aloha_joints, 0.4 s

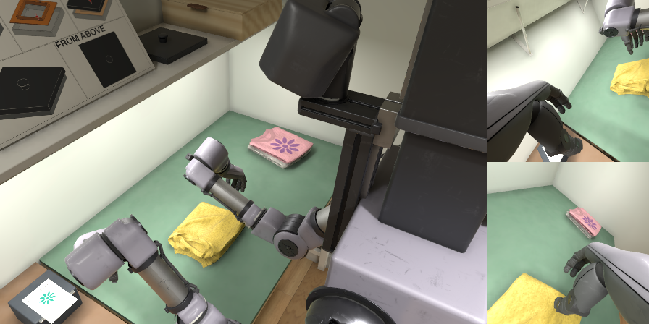R joints 32 -6 81 -36 -111 79, 547 -312 101, 0 14 -99, 0 -99 -14, 48, tips 15 15 124, 23 78 125, 5 79 125, -14 79 122, -35 80 109. L joints 31 -13 117 12 -107 -25, 550 135 233, 14 -10 -99, -80 57 -17, 56, tips 15 -11 124, 24 -82 126, 5 -83 125, -14 -83 122, -36 -83 110. Torso joints 494. Base. Camera 25 454 938, 40 -68 -61, -86 -51 1
[0.535, -0.233, 2.042, 0.214, -1.867, -0.433, 0.59, 0.015, -0.011, 0.124, 0.024, -0.082, 0.126, 0.005, -0.083, 0.125, -0.014, -0.083, 0.122, -0.036, -0.083, 0.110, 0.561, -0.096, 1.422, -0.631, -1.933, 1.376, 0.50, 0.015, 0.015, 0.124, 0.023, 0.078, 0.125, 0.005, 0.079, 0.125, -0.014, 0.079, 0.122, -0.035, 0.080, 0.109, 0.494, 0.000, 0.000, 0.000]

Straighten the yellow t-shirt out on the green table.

[0.535, -0.233, 2.042, 0.215, -1.867, -0.433, 0.59, 0.015, -0.011, 0.124, 0.024, -0.083, 0.126, 0.005, -0.082, 0.125, -0.014, -0.083, 0.122, -0.036, -0.083, 0.110, 0.525, -0.088, 1.371, -0.604, -1.874, 1.438, 0.50, 0.015, 0.016, 0.124, 0.024, 0.079, 0.125, 0.005, 0.079, 0.125, -0.014, 0.079, 0.122, -0.035, 0.079, 0.109, 0.494, 0.000, 0.000, 0.000]
